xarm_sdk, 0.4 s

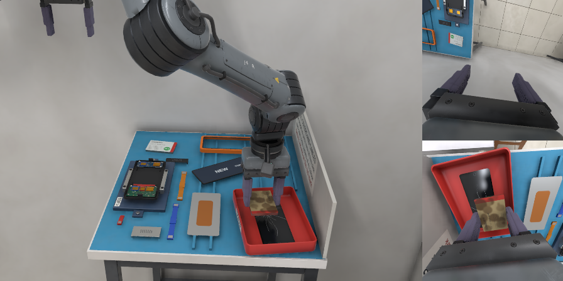R 63 -562 62, 0 0 -100, -14 99 0, 57. L 387 -65 340, 0 0 -100, 0 100 0, 94. Base. Camera -737 -472 655, 87 3 -49, 4 -100 2
right.set_servo_cartesian([63.4, -561.5, 62.5, 179.8, 0.0, -172.2])
right.set_gripper_position(516)
left.set_servo_cartesian([386.6, -65.0, 339.7, -179.9, 0.0, 180.0])
left.set_gripper_position(850)
base.move(0.0, 0.0, 0.0)

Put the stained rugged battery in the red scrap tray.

right.set_servo_cartesian([52.8, -587.6, 40.4, 180.2, -0.1, -171.4])
right.set_gripper_position(472)
left.set_servo_cartesian([387.0, -65.0, 339.4, -180.0, 0.0, 180.0])
base.move(-0.1, 0.0, 0.0)
